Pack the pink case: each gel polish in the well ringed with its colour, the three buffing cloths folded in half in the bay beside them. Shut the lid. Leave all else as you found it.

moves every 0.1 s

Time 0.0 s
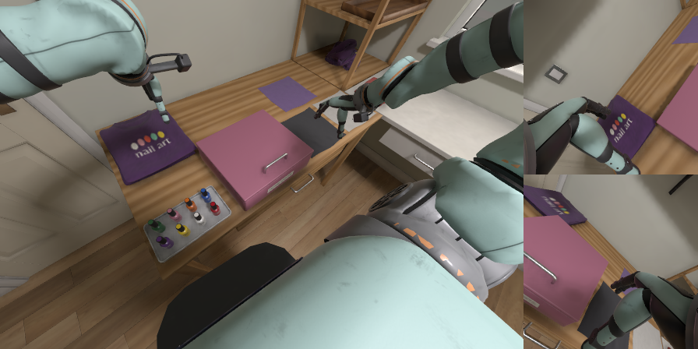C557 R554588352500600500448500586081t513490603i518589604m503590605e587489289 L443567339500600500552500414080t513510603i518411604m503411605e402529266 E468552

R500498498 L500498498
R499499499
R494503500501500501500
R487509500502501502500 L499499499
R479515500502501502500e524527516
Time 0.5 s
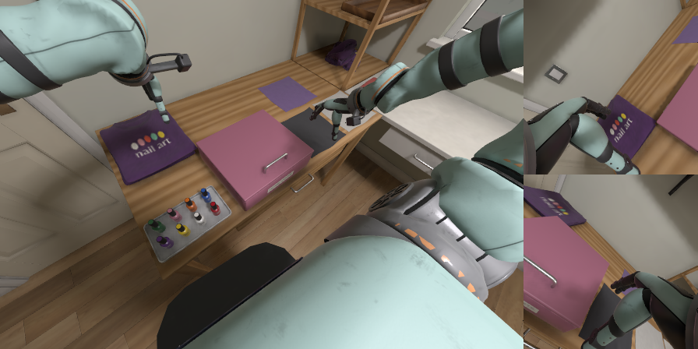C557 R550591353498600501449498586081t513490603i518589604m503590605e590492291 L443567340500600500552500414080t513510603i518411604m503411605e402529266 E468552

R471518498502501502500e529539522
R464519493501500501500e530549525
R459517487500498500500e525557528
R457514481498496499500e517561530
R459509478497493498500
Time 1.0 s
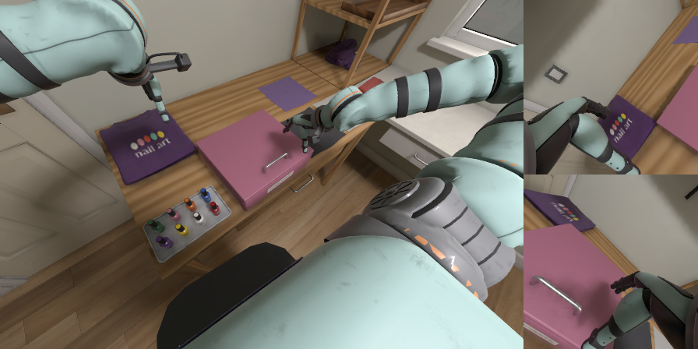C557 R528601347498600500446499584081t513490603i518589604m503590605e604519304 L443567339500600500552500414080t513510603i518411604m503411605e402529266 E468552

R464504477498492497500
R471500478499492497500
R480498483499493498500
R489498490499496499500
R496498496500498499500
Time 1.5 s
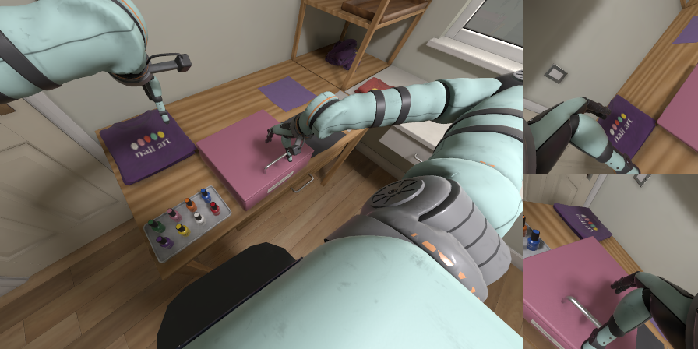C557 R517602339502600497436504577081t513490603i518589604m503590605e603539314 L443567339500600500552500414080t513510603i518411604m503411605e402529266 E468552

hold
hold
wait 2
R500498498
R500497497
hold
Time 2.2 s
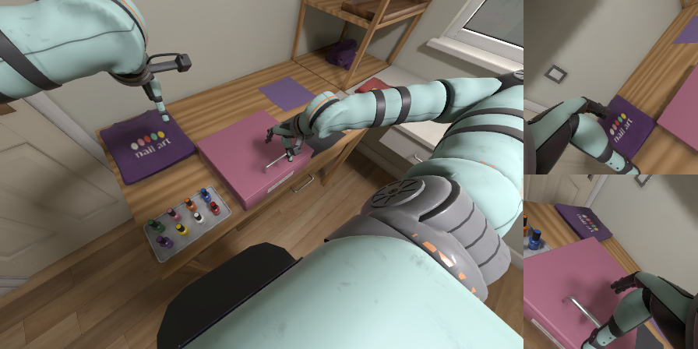C557 R517601339503600497436504577081t513490603i518589604m503590605e603539314 L443567339500600500552500414080t513510603i518411604m503411605e402529266 E468552

hold
hold
R499501499t500503501i500498501m500499500
R499504499t500508502i500495501m500497500
R500507498t500504501i500496501m500495500
R500509498t500505500i500495500m500493500
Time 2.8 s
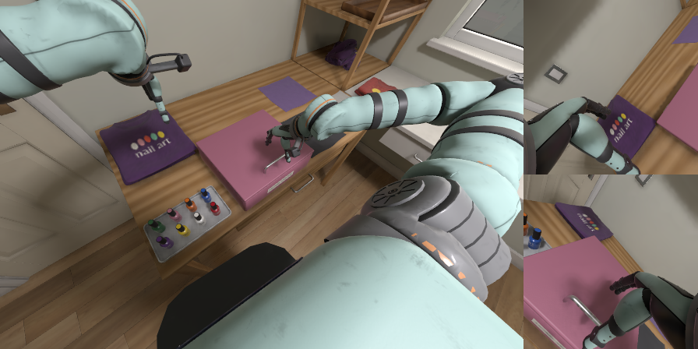C557 R517604339502600497436504577078t513495605i518585605m503587605e603541314 L443567339500600500552500414080t513510603i518411604m503411605e402529266 E468552

R500512499t500504500i500495500e499517501
R500515499t500506500i500493500m500493500
R500516498t500509500i500495500m500490500
R500516498t500511500i500494500m500488500
R500513499t500509500i500490500m500493500
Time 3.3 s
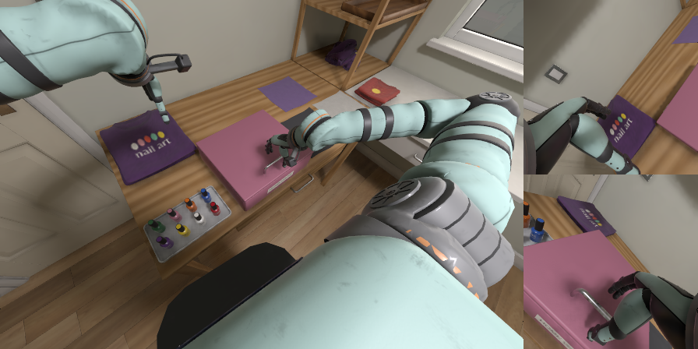C557 R517613339502600497436504577056t513505605i518576605m503573605e603549315 L443568340500600500552500414080t513510603i518411604m503411605e402529266 E468552

R500510499i500494500m500499500
R500508498t500499500i500499500m500498500
R500505498t500503500i500497500m500495500
Ri500496500
R499499499t500509499i500493500m500498500
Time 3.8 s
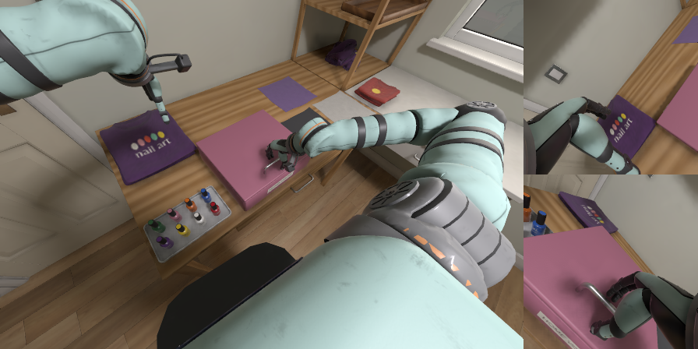C557 R517617339502600497436504577043t513511605i518568605m504567605e603553315 L443568340500600500552500414080t513510603i518411604m503411605e402529266 E468552

Rt500501500i500498500m500498500
Rt500504500i500495500m500495500
Rt500504500i500495500m500495500
Ri500494500m500495500
Rt500504500i500494500m500495500
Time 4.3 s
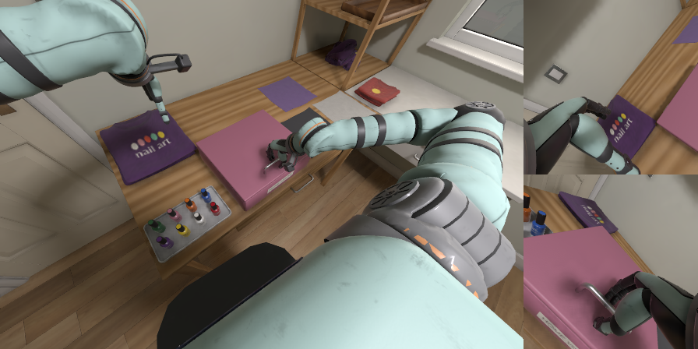C557 R517617339502600497436504577030t513518605i518560606m504561605e603553315 L443568340500600500552500414080t513510603i518411604m503411605e402529266 E468552

Rt500504500i500494500m500495500
Rt500504500i500494500m500495500
Rt500505500i500494500m500495500
Rt500505500i500494500m500495500
Rt500505500i500494500m500495500
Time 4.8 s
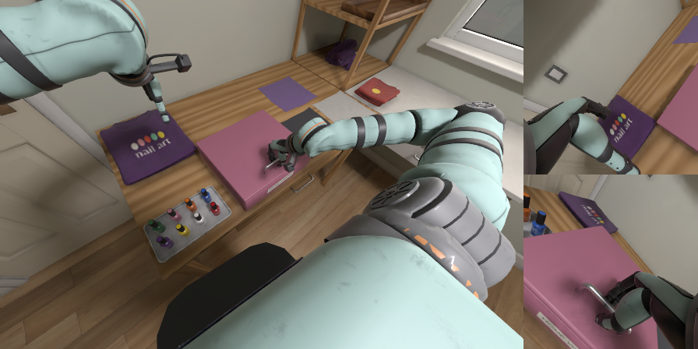C557 R517617339502600497436504577016t513524605i518551606m504554605e603553315 L443568340500600500552500414080t513510603i518411604m503411605e402529266 E468552

Rt500505500i500494500m500495500
Rt500505500i500493500m500495500
Rt499505500m500495500
Rt499505500i500496499m500494500
Rt500505500m500494500
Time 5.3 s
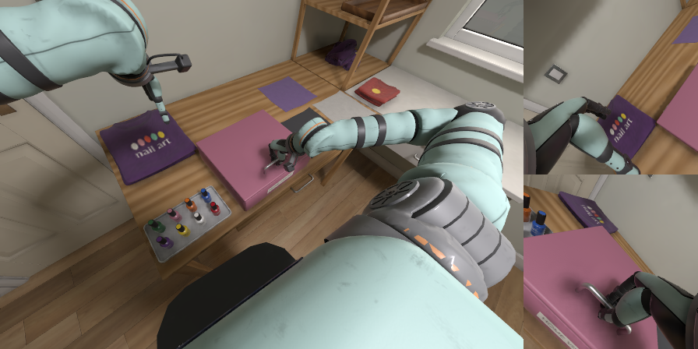C557 R517617339502600497436504577001t513531605i518543606m504546606e603553315 L443568340500600500552500414080t513510603i518411604m503411605e402529266 E468552

Rt500506500
Rt501511496i499493497m500498498
Rt503521490i498486494m500495496
Rt504528484i498480490m500493495
hold
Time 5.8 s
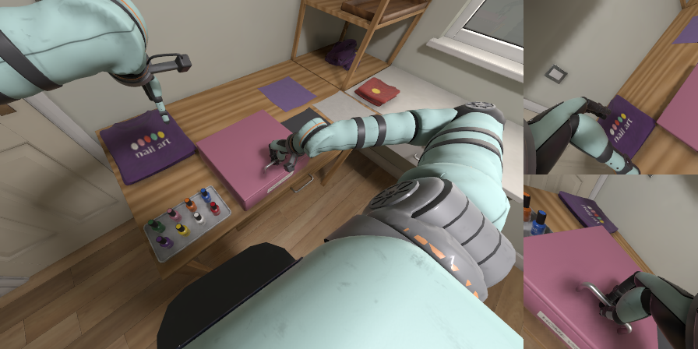C557 R517617339502600497436504577000t513535604i519541605m503539603e603554315 L443568340500600500552500414080t513510603i518411604m503411605e402529266 E468552

R499495499499500500500
R499492500499500499500t504525486i497480489
R498489500499500499500t504525487
R498487500498500498500
R498486501497500497500
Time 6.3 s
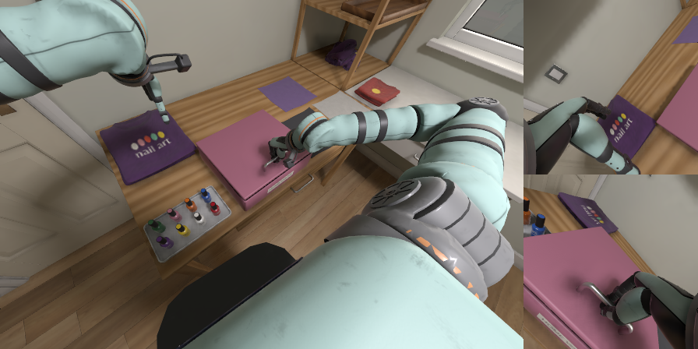C557 R517614339504600495437507577000t512536603i518541605m503538602e602551316 L443568340500600500552500414080t513510603i518411604m503411605e402529266 E468552

R498484502497500497500
R497480502497499497500t505525487
R496479503496499496500
R496479504495500496500
R496479504495500496500
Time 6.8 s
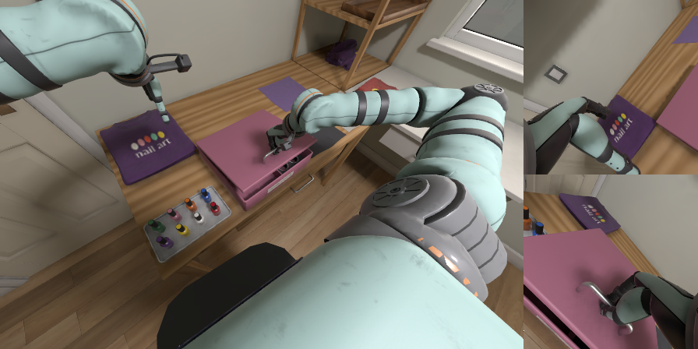C557 R515605341511599487437517576000t512536603i518541605m503538602e599547319 L443568339500600500552500414080t513510603i518411604m503411605e402529266 E468552

R496480504496500497500
R496483503497500498500
R498490501
hold
hold
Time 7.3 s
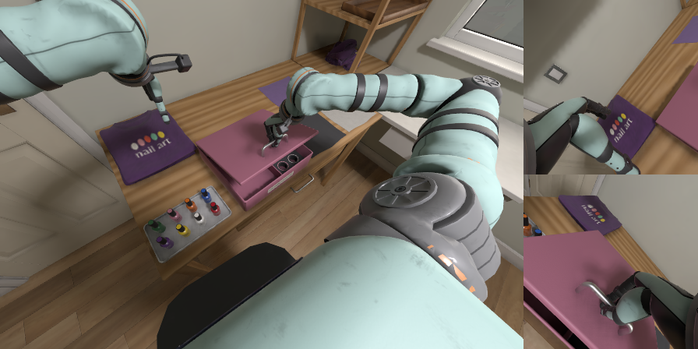C557 R514599342514597482438523575000t512536603i518541605m503538602e596545321 L443568339500600500552500414080t513510603i518411604m503411605e402529265 E468552

R499493500499499499500 L501498497502500499500i500501500m500501500
R497489502498499498500 L502499496505501497500t500498501i500502501m500502500
R496487503498500498500 L502501495507502496500t500494502i500503501m500503500
R496486503498500498500 L503501494509502495500t500498501i500503501
R495485504498500498500 L504502493512502494500t500497501i500504501
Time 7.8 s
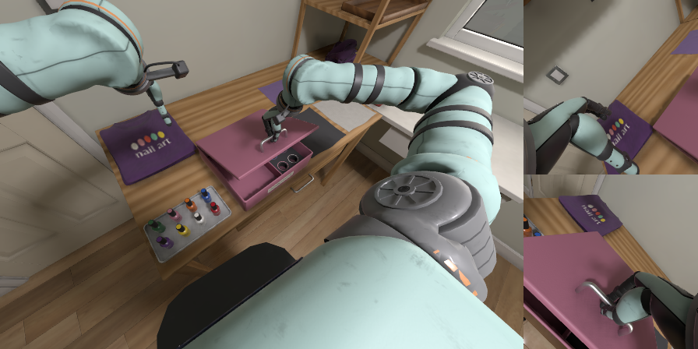C557 R513595344517596479439527574000t512537603i518542605m503538602e593545324 L444568338506599510550506414080t513507604i518414605m503413605e398532263 E468552

R495484505498500498500 L505502493514503493500t500490502i500508501m500504500
R494482506497500497500 L505503492514503492500t500497500i500502500m500504500
R493482506497500497500t505523488i497478488 L505503492514503491500t500493501i500503500
R493482507497500497500 L506503493514503492500t500503499i500499499m500502500
R493482508496499497500 L506503492514503492500t500499499i500502499m500505500
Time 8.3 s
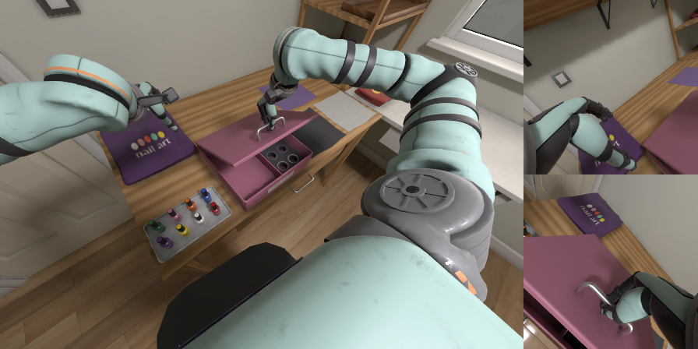C557 R509586348522594473441535572000t512537603i518542605m503538602e587543329 L448570336521591535547521414069t513500606i518420606m504417605e389543256 E468552

R492482508496499497500 L506503492514503492500i500502499m500505500
R491482509497500497500 L505504492515503492500t500498499i500504500m500505500
R491482509497500497500 L506504493515503492500t500496500m500504500
R491482509497500497500 L506503493514503492500t500493501i500506501
R491483510497500497500 L506504493514503492500t500498500i500502500m500502500
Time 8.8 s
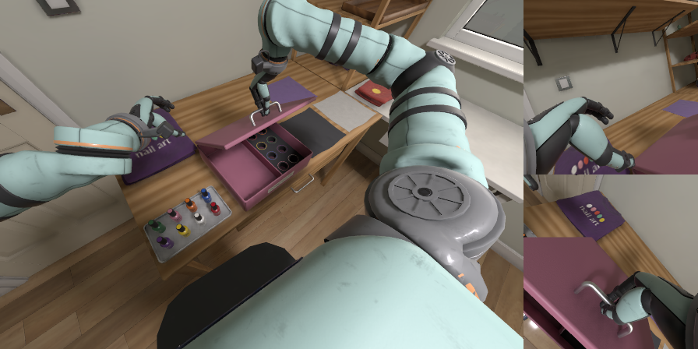C557 R505578354528590466443544569000t513537603i518543606m503538602e577541334 L451572333537574556547537420059t513497605i518425606m504424605e385558248 E468552

R491484510497500497500 L506504492515503492500t500498500i500501500
R491485510497500498500 L506504492515503492500t500489500i500507500m500504500
R491485510497500498500 L506504493515503492500t500497500i500504500m500505500
R491487509497500498500t504522489i497476487 L507503494515503492500t500498500i500504500m500505500e504531484
R491488509498500498500 L506503494514503492500t500498500i500503500m500505500e506529485
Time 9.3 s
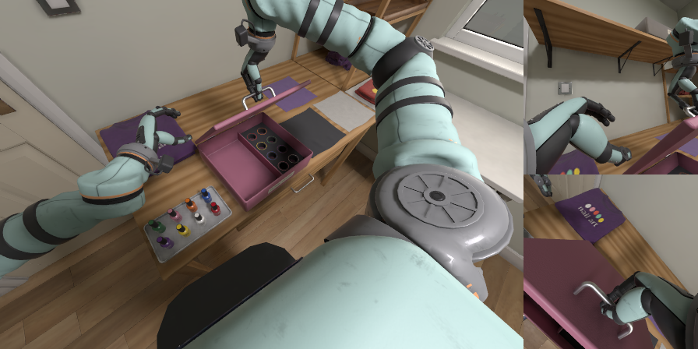C557 R500571360533585459446552566000t513537603i518543606m503538602e567538337 L455574331550550571550550429048t513491605i518431606m504429605e386576240 E468552

R492489509498499498500 L506504494513503493500m500501500e507528486
R493490508498500498500 L505503494511503494500t500488498i500508499m500503499
R494491507499500499500 L503502496508502496500t500498500i500501500m500503500
R495492505499500499500 L502501497505501497500t500494499i500504499m500504500
R498494502 L502499497503500498500t500504500i500498500m500501500
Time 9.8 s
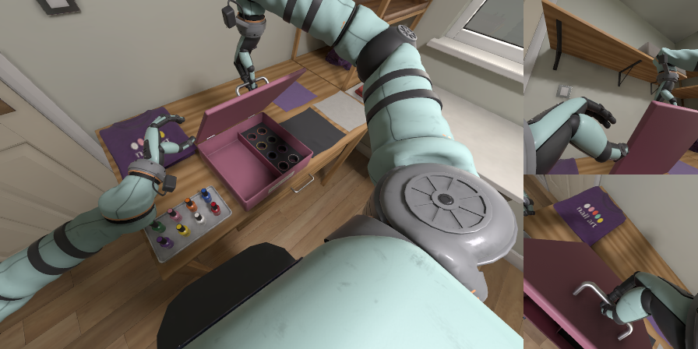C557 R496567365536582456448557563000t513538603i518543606m503538602e558535339 L457576329558532575552557436036t513484604i518436605m504434605e389588234 E468552

Li500498500
hold
Rt505521490i497475486
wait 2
L501497498
L501496497
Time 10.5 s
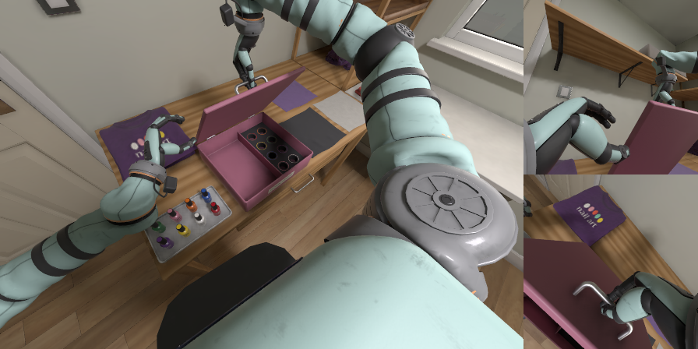C557 R495567365537582456448557563000t513538603i518543606m503538602e557535339 L457576329558531576553557437040t513487604i518435605m504434605e390589233 E468552

hold
hold
L503498501
L506498504t500499500
L509499507t500495500i500503500m500501500
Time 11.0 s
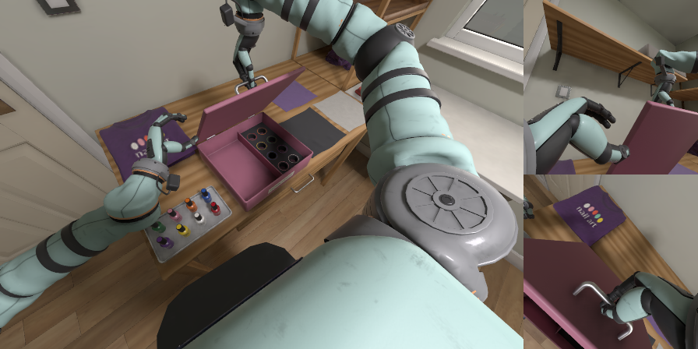C557 R495567365537582456448557563000t513538603i518543606m503538602e558535339 L459575330558531576553557437039t513486604i518435605m504434605e391589235 E468552

L511499509t500498500i500502500
L514499512t500497500i500502500e511499517
L516499515t500492499i500505499m500503500
L515499513t499500500i500501500m500500501
L512499510499500500500t500497500i500503500m500501500
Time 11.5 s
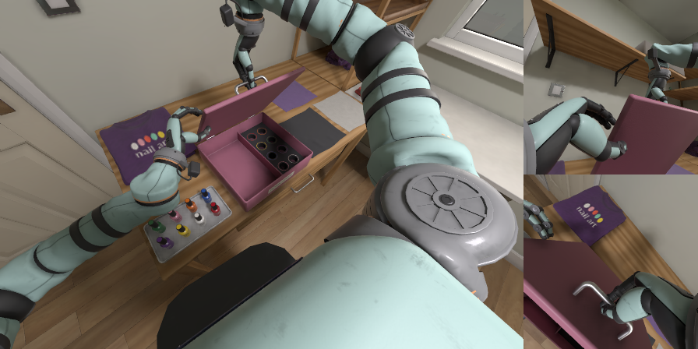C557 R495567365537582456448557563000t513538603i518543606m503538602e557535339 L466576338558531576553557437031t513481604i518439605m504436605e397590243 E468552

L509499507t500504500i500498500m500501500
L507499504t500503500
L504498501i500498500
Rt505520489i497474485 L501498499
hold
L500498498t500498500i500502500m500502500
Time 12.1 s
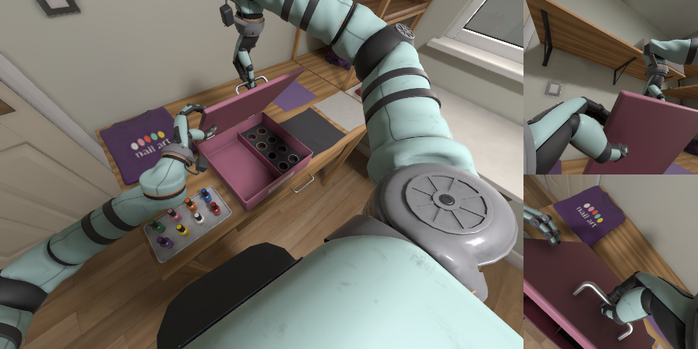C557 R495567365537582456448557563000t513538603i518543606m503538602e557535339 L469576341558531575553556436034t513484604i518437605m504437605e400590246 E468552

Lt500492500i500507500m500508500
Lt500498500i500502500m500501500
Lt501489498i500506499m500503499
Lt500498500i500503500m500504500
Rt505519491 Lt500498501i500503501
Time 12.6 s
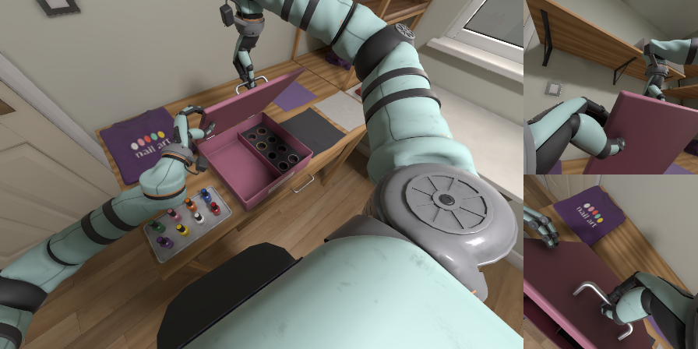C557 R495567365537582456448557563000t513538603i518543606m503538602e557535339 L469576341558531575553556436019t513476604i518444605m504444605e400590246 E468552

Lt499500501i500502501m500504501
Lt500498500i500502500m500501500
Lt501485496i500510497m500505498
Lt500498499i500503499m500501499
Lt501492497i500506498m500504499
Lt500494498i500504499m500502500
Lt501492498i500505499
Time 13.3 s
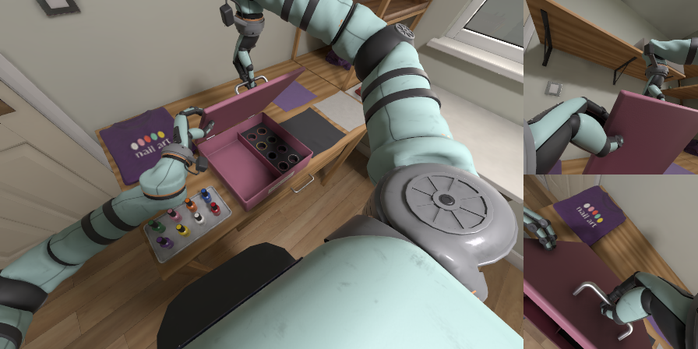C557 R495567365537582456448557563000t513537603i518542606m503538602e557535339 L469576341558531575553556436008t513471603i518450604m504449604e400590246 E468552

hold
Lm500502500
Rt504515494i498480490m501498499 Lt500496499i499503499m500501500
Rt501505498i499493497m500499499 Lt500498500i499501500
Rt500499500i500501500m500501500 Lt500499500
Rt500499500 Lt500501500i501500500m500499500
Rt500498500i500500499m500502500
Rt500497500i500500499m499502500 Lt500501500i500499500
Rt500493500i500506499m499508500 Li499500500
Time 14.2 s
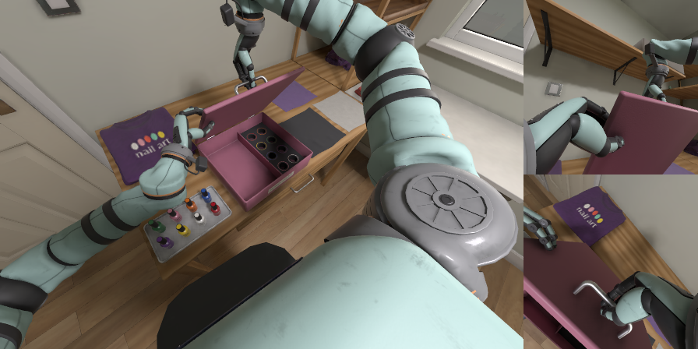C557 R495567365536582456448557563000t513535603i518546606m502540602e557535339 L469576341558531576553556436011t513473604i518449605m504448605e400590246 E468552

Rt500487501i500512499m499516502
Rt500484501i500515500m501520502 Lt500499500
Rt500489501i500510500m501513502 Lt500501500i501498500m500499500
Rm502506501 Lt500501501
hold
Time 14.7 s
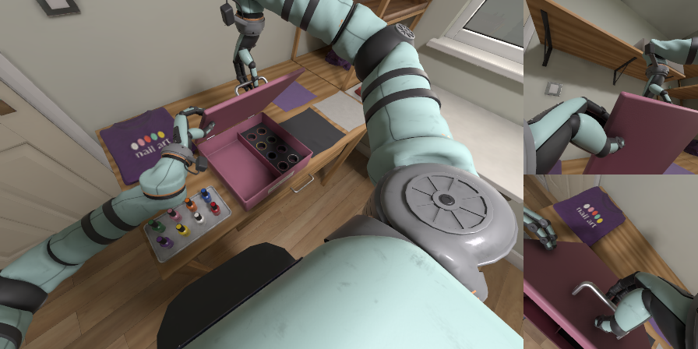C557 R495567365536582456448557563029t513519605i518561605m503561605e557535340 L469576341558531575553556436015t512475605i518448605m504448605e400590246 E468552

hold
hold
hold
Lt501498499
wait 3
R498493501
R496488503 Lt500498500
R494482505
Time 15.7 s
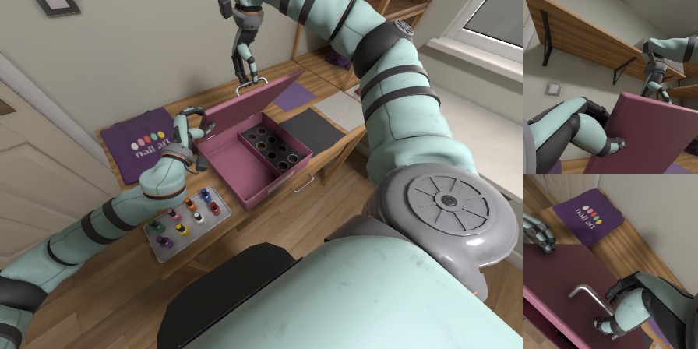C557 R494564367536582456448557563030t513518605i518561605m503561605e556534340 L469576341558531576553556436015t513475605i518447605m504448605e400590246 E468552

R494478505
R498474501504500503500
R504472494507500506500 Lt500497499
R511472487509500508500e522496496
R516474482511500509500t500499500
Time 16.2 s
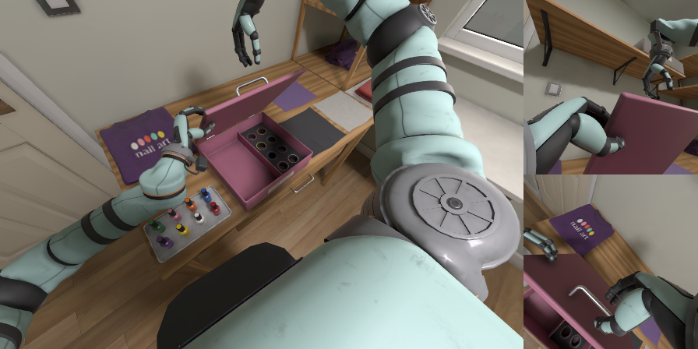C557 R496550365528590466443544569030t513518605i518561605m503561605e559528338 L469576341558531575553556436014t513474604i518447605m504448605e400590246 E468552

R519480477511498509500 L499497500500500499500
R520485474510497509500i500501500m500501500 L497495502499501497500
R521492472509495509500t500499500 L494494504498501496500e496491503
R522499470509494509500t500498500i500501500m500502500 L492493507496501495500
R521508471509494509500 L490491509495501494500t501497500
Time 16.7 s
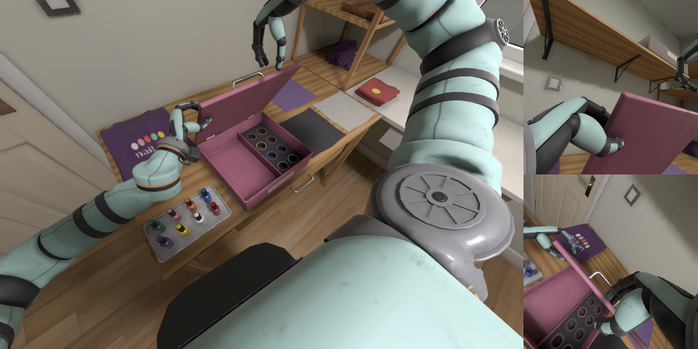C557 R507547351513598487431518571033t513517605i518562605m503562605e582528330 L466574344561531573555550433014t512474604i518447605m504448605e398587248 E468552

R518517474508493509500i500501500 L488490511495501492500
R510526481506493507500 L487490514494501491500
R503532488503494504500 L486490515493501490500
R498535495502495503500 L483491517493501489500t501498499e494482507
R496536500502496502500m500501500e506513498 L482492518493501489500e494481507
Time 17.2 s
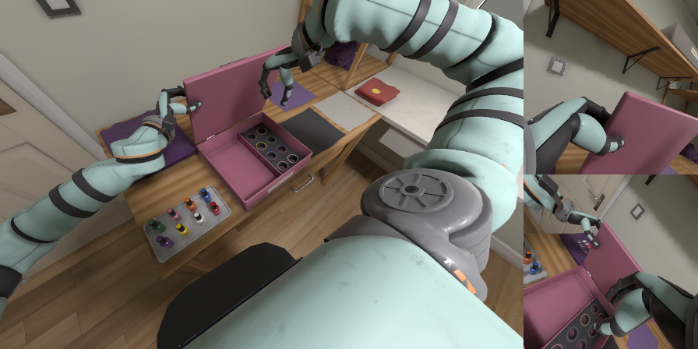C557 R510564345504600497423504563034t513516605i518563605m503563605e598530318 L459570353568527568561530426013t513473604i518447605m504448605e396580251 E468552

R495536501501496502500 L483493517493501489500e496483507
R494535500501496502500 L484494517493501489500e497484508
R495530499501497502500 L484495517493500490500t500499500e498484508
R496524499501497502500 L484496516493500490500e499485507
R497517499 L485496514494500490500e500486507
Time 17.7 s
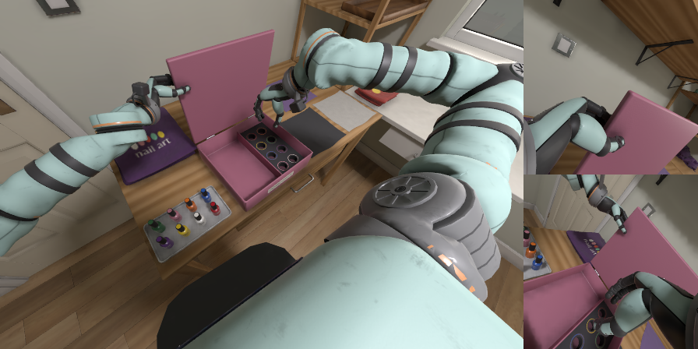C557 R507581346500600499419501558035t513516605i518563605m503564605e599538319 L450567363575521563563506423013t513473604i518447605m504448605e394571255 E468552

R498512499501499501500 L487498513495500491500e501487507
R499506499 L489499511496500493500t499500500e501488506
L491499508496499495500
L494499505497499496500
L496499502t500501500
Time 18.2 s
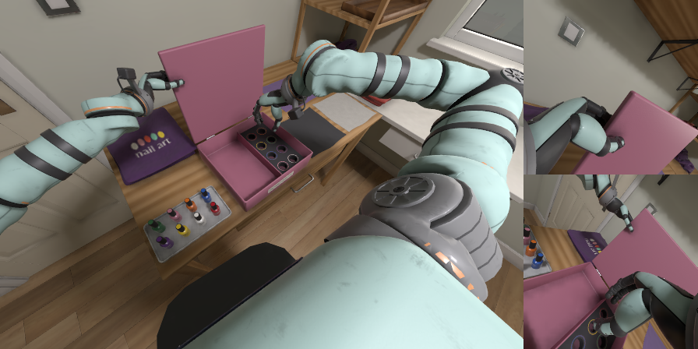C557 R507584346500600500418500558035t513516605i518563605m503564605e599540319 L446568368576517562564494423013t513473604i518447605m504448605e394565257 E468552

L498498500500500499500
L499498499
hold
hold
L499499500499500499500t500502500i500498500m500497500
L498499501499500498500t500503500i500497500m500496500
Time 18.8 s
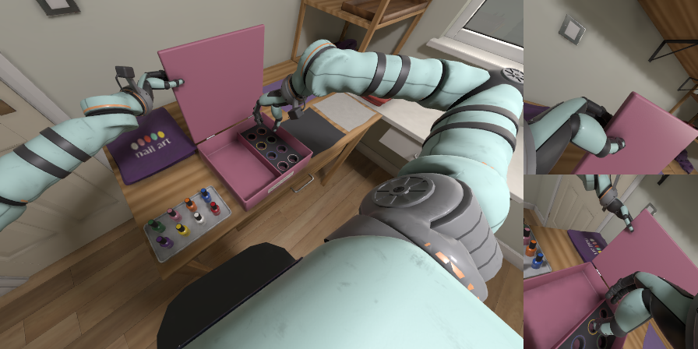C557 R507584346500600500419500558035t513516605i518563605m503564605e599540319 L445568369577517562564492423017t513476605i518446605m504446605e394565258 E468552

L497499501499500498500t500505500i500495500m500495500
L497499501499500498500t500503500i500497500m500497500
L497499502499500498500t500506500i500495501m500496501
L497499502499500498500t500504500i500497501
L497499501t500506500i500495500m500495500
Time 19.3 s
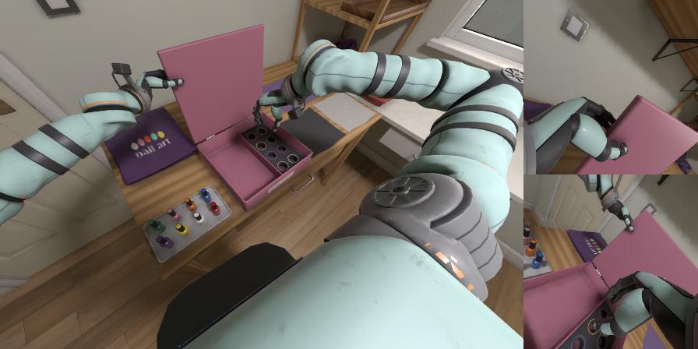C557 R507584346500600500419500558035t513516605i518563605m503564605e599540319 L444568371577515562563488423030t512483605i518440606m504440606e395563259 E468552

L497499501499500499500t500501500i500499500m500498500
L497499501499500498500t500504500i500495500m500495500
L497499501499499498500t500501500i499498500m500498500
L497499501499499498500t500505500i499494500m500494500
L497499501499500498500
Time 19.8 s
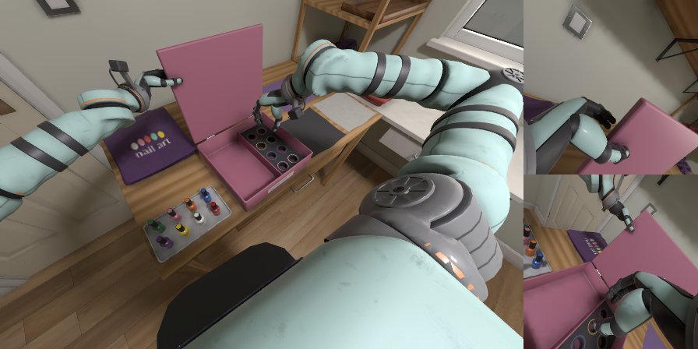C557 R507584346500600500419500558035t513516605i518563605m503564605e599540319 L442568372577514562563484424042t512488605i517434606m504434606e395562259 E468552

Li500496500
L499498499
hold
hold
L499499500499500499500
L498499501
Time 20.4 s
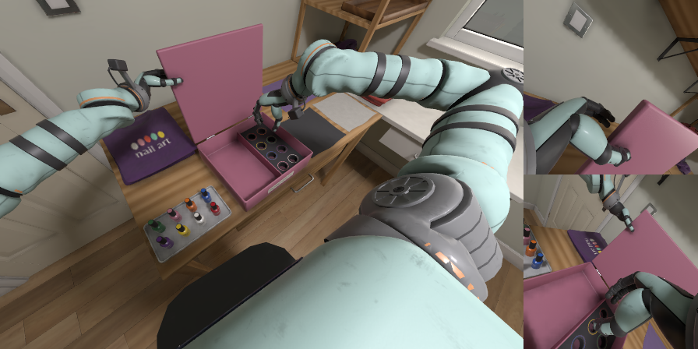C557 R507584346500600500419500558035t513516605i518563605m503564605e599540319 L442568373578514561563483424046t512490605i517431606m504432606e395561260 E468552

L497499501498500499500
L497499502498500498500
L497499502498500498500t501500500
L497499501
hold
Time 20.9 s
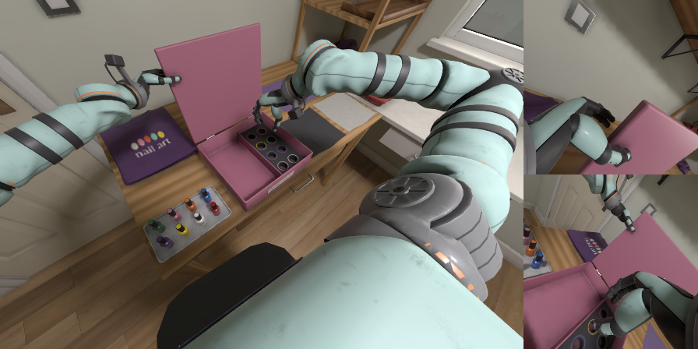C557 R507584346500600500419500558035t513516605i518563605m503564605e599540319 L440569375578514561562479425046t513490605i517431606m504432606e396557261 E468552

L499499499
hold
hold
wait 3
L500499497
hold
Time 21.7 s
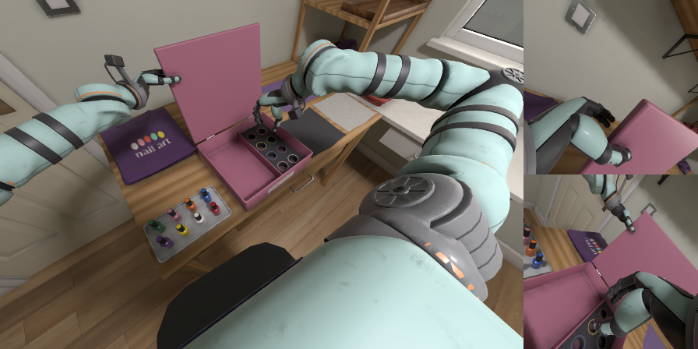C557 R507584346500600500419500558035t513516605i518563605m503564605e599540319 L440569375578514561562479425046t513490605i517431606m504432606e396557261 E468552

L500499498
hold
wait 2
Le504513500
L500498498e507526499
L500498498e510530499
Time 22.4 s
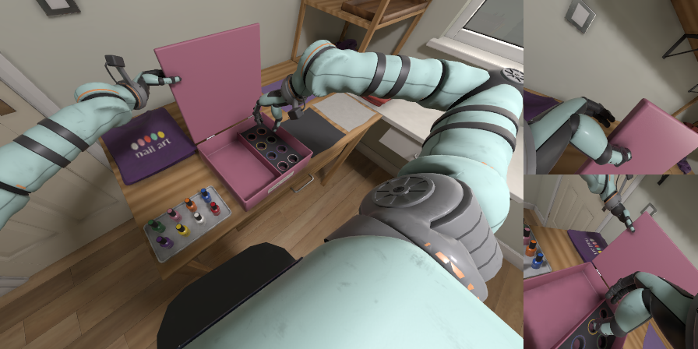C557 R507584346500600500419500558035t513516605i518563605m503564605e599540319 L440569375578514561562479425046t513490605i517431606m504432606e397563261 E468552

Le514531500
Le519532501
Le523532501
Le527530503
L499499499500499499500e524522503
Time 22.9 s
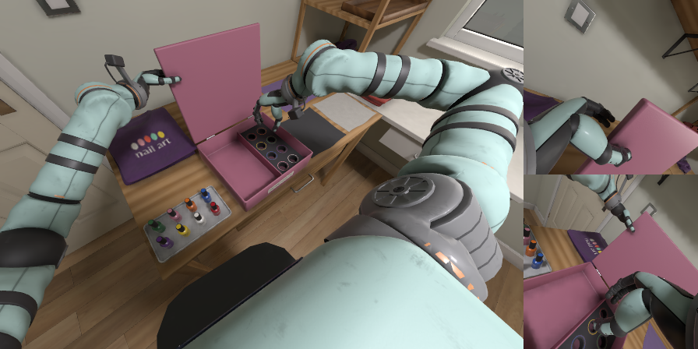C557 R507584346500600500419500558035t513516605i518563605m503564605e599540319 L440569375578514561562478425046t513490605i517431606m504432606e407580261 E468552

L498499501499499498500e513508504
L498499502499500498500e505499504
L497500501499500499500
L495499498499500499500
L492498492499500500500
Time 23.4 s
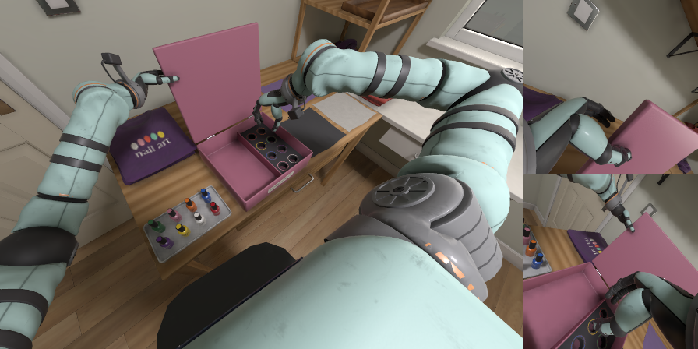C557 R507584346500600500419500558035t513516605i518563605m503564605e599540319 L438570375579513560562475425046t513491605i517431606m504432606e410582261 E468552

R499499497 L488497485500500502500
R496500495500499500500 L483496478501500503500
R493501492500497500500 L478497471501501503500
R490502488501496499500 L473499464501501502500
R487504485501496499500 L474500464500502505500
